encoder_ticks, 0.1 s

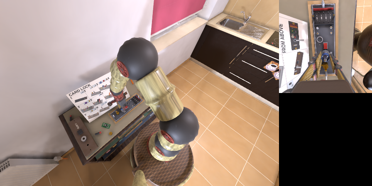R joints -14 6 37 112 0 24 91, 440 100 74, 0 0 -100, -98 -22 0, 30. Torso joints 253. Base. Camera 37 159 901, 47 -26 -84, -49 -87 0
1893,2121,2465,3326,2051,2326,3080,30,253,0,0,2048

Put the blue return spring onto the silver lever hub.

1893,2128,2469,3323,2051,2319,3079,21,253,0,0,2048
